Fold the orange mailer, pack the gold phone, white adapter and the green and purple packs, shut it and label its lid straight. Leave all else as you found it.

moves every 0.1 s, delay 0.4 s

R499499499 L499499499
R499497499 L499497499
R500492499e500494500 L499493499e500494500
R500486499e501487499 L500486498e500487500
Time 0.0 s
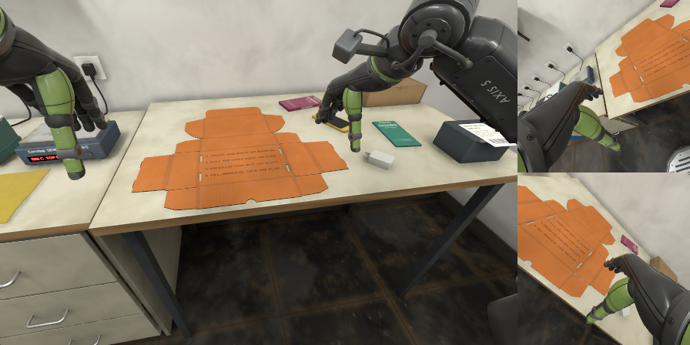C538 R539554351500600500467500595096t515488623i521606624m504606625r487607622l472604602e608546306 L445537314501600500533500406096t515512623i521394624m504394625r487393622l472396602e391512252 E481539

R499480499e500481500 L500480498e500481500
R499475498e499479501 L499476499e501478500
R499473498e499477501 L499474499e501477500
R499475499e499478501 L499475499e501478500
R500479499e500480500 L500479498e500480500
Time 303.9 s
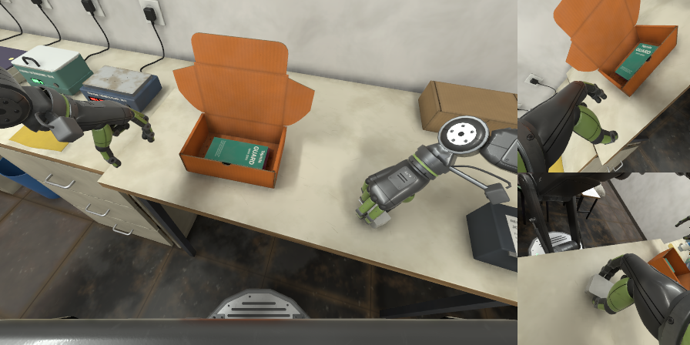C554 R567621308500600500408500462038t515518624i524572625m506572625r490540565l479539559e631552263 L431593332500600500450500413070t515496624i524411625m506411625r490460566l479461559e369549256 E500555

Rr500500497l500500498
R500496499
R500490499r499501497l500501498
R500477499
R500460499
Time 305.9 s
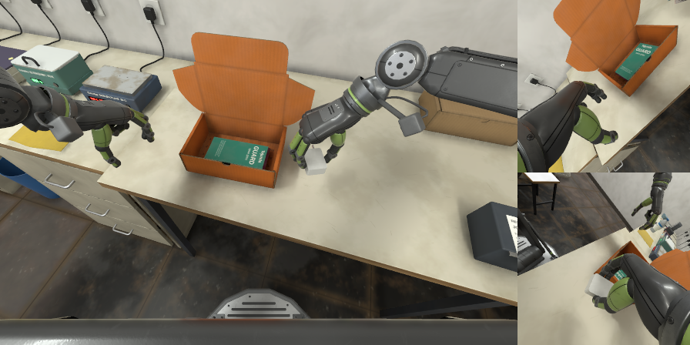C554 R526596328501600499400501491037t515519624i523571626m506572625r490543556l478542551e614542291 L431593332500600500450500413070t515496624i524411625m506411625r490460566l479461559e369549255 E500555

R452499524501510500500e455493523
R453499525502511500500e453492520
R453499525502511501500e452495517
R464499519501508501500
R483499509
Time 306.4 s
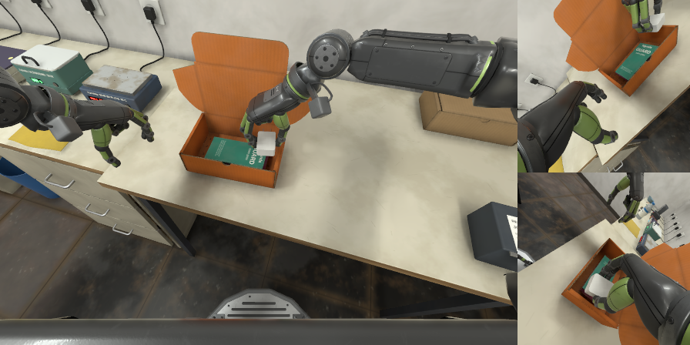C554 R500596341501600499400501510037t515519624i523571626m506572625r490543556l478542551e594539306 L432592332500600500450500413070t515496624i524411625m506411625r490460566l479461559e369549255 E500555

R498499502
R503499499501501500500
R502499499
hold
hold
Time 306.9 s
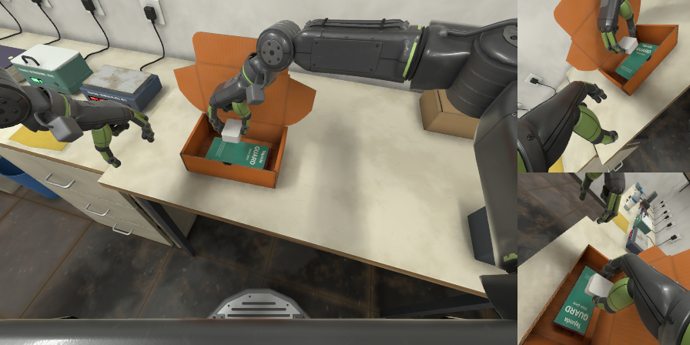C554 R483596350501600499403501523037t515519624i523571626m506572625r490543556l478542551e575537313 L432593332500600500450500413070t515496624i524411625m506411625r490460566l479461559e370549255 E500555

R502515502
R504530504
R504533503
R503526502e496513502
R502520500
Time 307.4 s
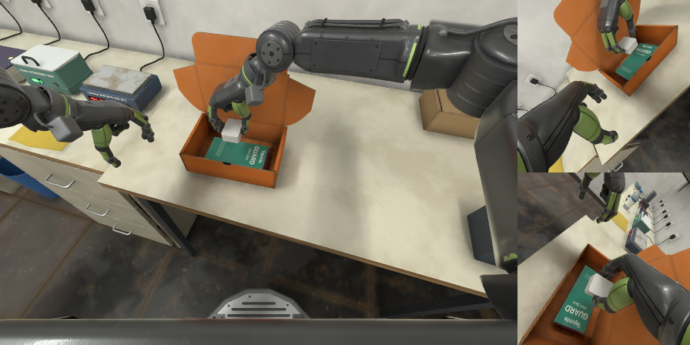C554 R483598350501600500403501523037t515519624i523571626m506572625r490543556l478542551e574538314 L432593332500600500450500413070t515496624i524411625m506411625r490460566l479461559e370549255 E500555

R501514499
hold
R501501499
hold
hold
